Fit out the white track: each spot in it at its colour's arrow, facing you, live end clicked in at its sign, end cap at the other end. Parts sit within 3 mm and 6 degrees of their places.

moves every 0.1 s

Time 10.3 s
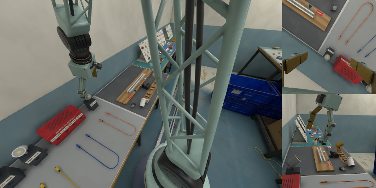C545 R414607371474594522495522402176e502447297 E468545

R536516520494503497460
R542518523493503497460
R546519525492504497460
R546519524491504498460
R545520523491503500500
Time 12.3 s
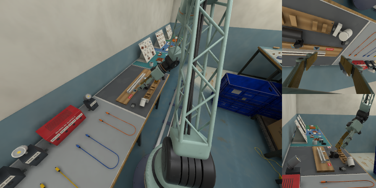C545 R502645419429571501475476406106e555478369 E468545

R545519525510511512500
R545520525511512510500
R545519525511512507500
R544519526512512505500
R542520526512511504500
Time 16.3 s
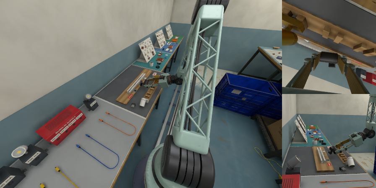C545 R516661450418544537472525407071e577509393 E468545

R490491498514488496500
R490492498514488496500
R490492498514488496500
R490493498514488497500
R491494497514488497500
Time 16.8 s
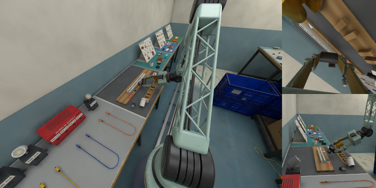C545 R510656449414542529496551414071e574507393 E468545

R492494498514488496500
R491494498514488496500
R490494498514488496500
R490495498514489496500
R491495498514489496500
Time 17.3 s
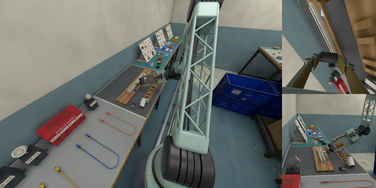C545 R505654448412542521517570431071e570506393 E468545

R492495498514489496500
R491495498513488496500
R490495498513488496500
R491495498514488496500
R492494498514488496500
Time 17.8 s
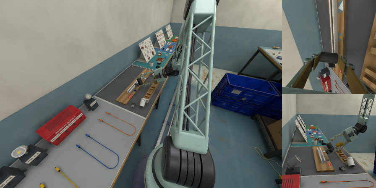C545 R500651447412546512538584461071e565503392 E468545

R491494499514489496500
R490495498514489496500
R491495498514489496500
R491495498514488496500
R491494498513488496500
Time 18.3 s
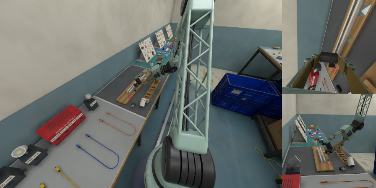C545 R495648446414550506550586495071e559500390 E468545

R491495498513488495500
R491495498514488495500
R490495498514488495500
R490494498514489496500
R490494498514489496500
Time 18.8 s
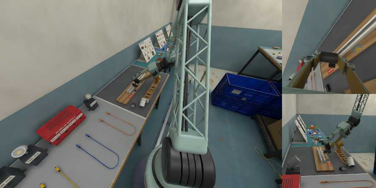C545 R490645445418557500555578530071e552494386 E468545

R490495498514489496500
R489495497514488495500
R488495497514488495500
R488495497513488495500
R487496498513488496500
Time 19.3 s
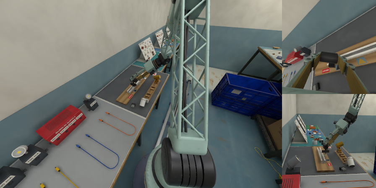C545 R483643443423564499550561561071e545489382 E468545

R485497497514489496500
R485499497514489496500
R488506497511491496500
R493514499506495498500
R497513500503498500500
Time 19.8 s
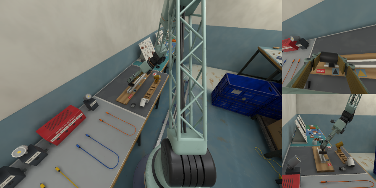C545 R477645442428570499541543580071e538487380 E468545

R500506500
R501500499
hold
hold
R500503501500499499500
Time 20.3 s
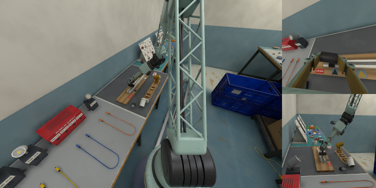C545 R477647442428569500541542581071e538487381 E468545

R499507501
R499510501499500499500
R500509501
R500508501
R500507500501500500500
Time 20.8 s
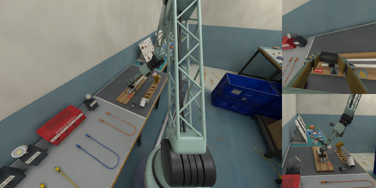C545 R476652442429570499540542581071e537490384 E468545

R500506500
R501505500
R500503500500497500500
R500502500500492499500
R500502501500487498500
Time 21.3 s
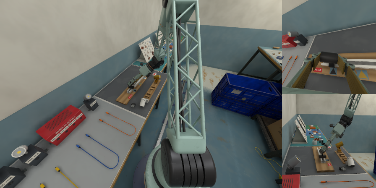C545 R476653443428570495535542583071e537493386 E468545

R500502501500484499500
R499502502500482500500
R499502502500482500500
R499502501500482499500
R498502500501481499500
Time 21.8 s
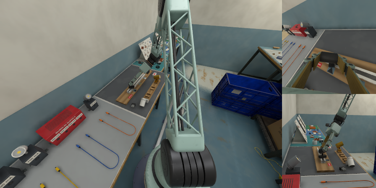C545 R476653444434570472507543590071e534502393 E468545

R498502500501481500500
R499502501500482500500
R498502501500482499500
R497502501501481499500
R498502501500481500500
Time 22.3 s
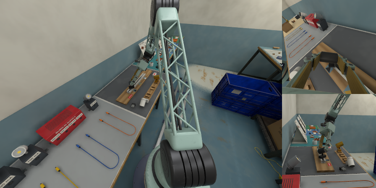C545 R476653444449570451474542587071e526512401 E468545

R499502501500482500500
R498502500500482500500
R498502500501481500500
R497502500501481500500
R498502500500481500500
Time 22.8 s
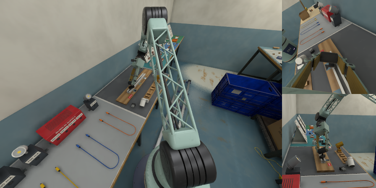C545 R475653445469570436446543573071e516523406 E468545

R498502500501481500500
R498502500501481500500
R498502499501481500500
R498501500500482500500
R498501500500485500500
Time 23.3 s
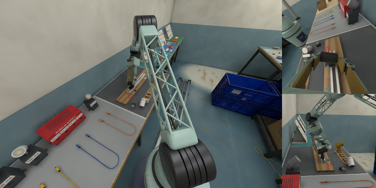C545 R474653445493570429424542550071e504531408 E468545

R498501499500488500500
R499499499500493500500
R500496500500497500500
R501495500
hold
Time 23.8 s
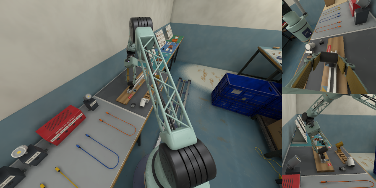C545 R474653445501571429419542541071e500532407 E468545

R500496500
hold
hold
R500498500500500500500
R500500500501499500527
R500501500
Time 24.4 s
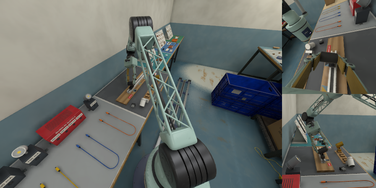C545 R474653445502571430419542541075e499531407 E468545

hold
R500502500
hold
R500494506
R500482515500500500482
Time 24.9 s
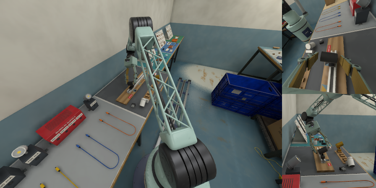C545 R474651447502571430419542540099e499532407 E468545

R507474522501502500500
R519472525503506500500
R530476523505511500500
R536484517507514499500
R537491512509516499500
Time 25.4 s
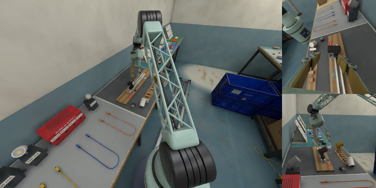C545 R487639458492577437428539557081e511525406 E468545

R535495508510517499500
R534496506510517499500
R531497505510516499500
R530497506510516499500
R530497506510516498500
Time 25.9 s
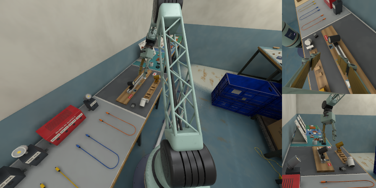C545 R503638461476586454448529581081e530507397 E468545

R531498505510516498500
R528498504511516498500
R529498505511516498500
R529497505510516498500
R530498505510516498500
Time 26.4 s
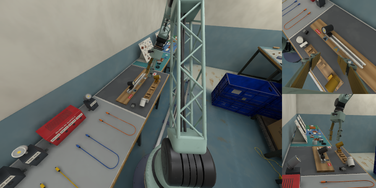C545 R521637464467592481480513597081e543492385 E468545

R529497504510517498500
R530497505510517498500
R531498505510516498500
R532498505510516498500
R534498505510516497500
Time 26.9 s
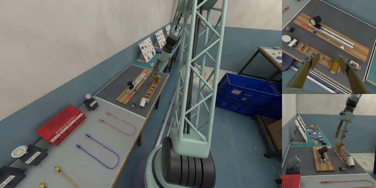C545 R538636467467594508512495599081e552480372 E468545

R535500507509516497500
R536503508509516498500
R529507508508514498500
R518513507506510498500
R506513506504506498500
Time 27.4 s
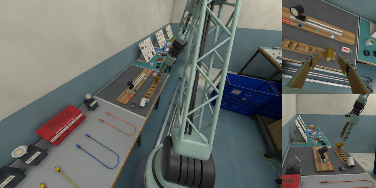C545 R552639470473592527534483592081e559477367 E468545

R501507503
hold
hold
R499502501
R497509503
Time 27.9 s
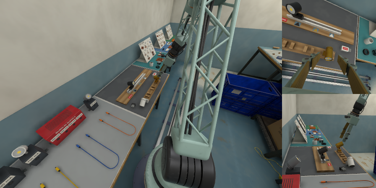C545 R552642471475592530536481591081e558477367 E468545

R495518506
R494523508
R494523507
R494522507500501500500
R494520506
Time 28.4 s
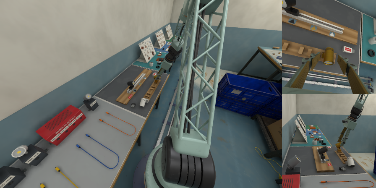C545 R549654475475592529536482591081e558484376 E468545

R495518506
R496514505
R497509503
hold
hold
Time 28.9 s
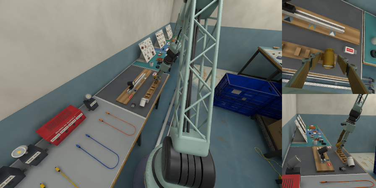C545 R547659477475592529536481591081e557488380 E468545

R500499500500500500460
R500500500500500500460
R500500500500500500460
hold
R500500500500500500460
R500500500500500500460
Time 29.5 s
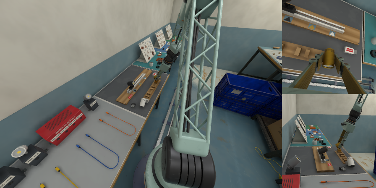C545 R547659477475592529536481591045e557488380 E468545

R500500500500500500490
R500500500500500500490
R500498500500499500490
R498486500
R494475500500497500500
R485473498500491500500
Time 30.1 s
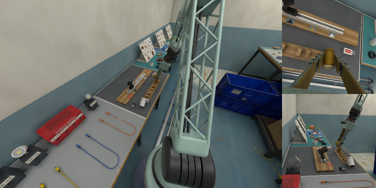C545 R546653477474592529534481592045e556485377 E468545

R477480498500485500500
R474486498500482501500
R475490498499482501500
R476495499499482501500
R477496499500482501500
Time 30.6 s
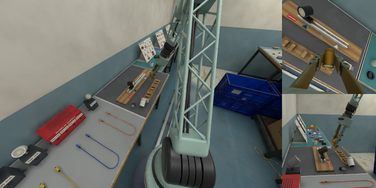C545 R533646476467593519503481598045e551484377 E468545

R478496498500481502500
R479496498500481502500
R479497498500482501500
R479497499500482501500
R479498499500482501500
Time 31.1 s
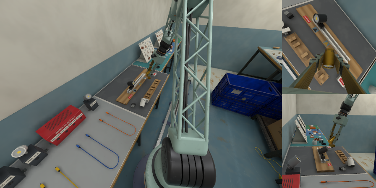C545 R521644475462592506469481593045e547488381 E468545

R480498498500482501500
R479497498500482501500
R480497499500483500500
R479498499500482500500
R478497498500482501500
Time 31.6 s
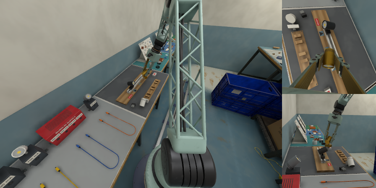C545 R510643473463592493439482577045e540493386 E468545

R478497498500482501500
R477498498500482501500
R476499498499482500500
R474500498500482500500
R473504498500483501500
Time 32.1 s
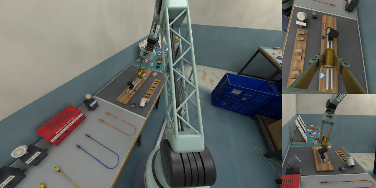C545 R497642472468592480416482551045e530499391 E468545

R474508498500484501500
R482514499500489501500
R491518499500495500500
R498513500500499501500
hold
